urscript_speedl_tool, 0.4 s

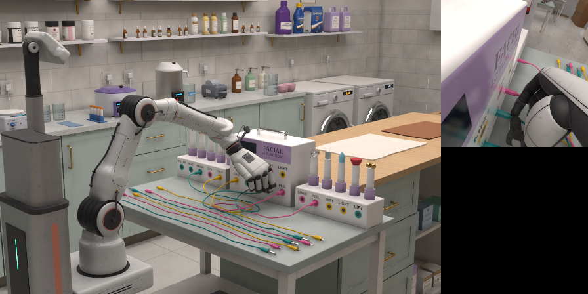R 165 696 2274, 24 93 27, 66 5 -75, 0, tips 21 55 155, 26 75 158, 9 64 89, -14 60 79, -31 60 72. Base. Camera 746, 0 22 98, 100 0 0

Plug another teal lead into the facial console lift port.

speedl(in_tool([-0.031, 0.003, -0.014, 0.01, 0.00, -0.01]), a=5)
rq_move(235)
set_thumb([-0.002, -0.058, 0.012])
set_index([-0.010, 0.067, 0.010])
set_middle([-0.002, -0.005, 0.037])
set_ring([0.001, -0.008, 0.032])
set_little([0.002, -0.009, 0.027])
set_base([0.002, 0.000, 0.002])
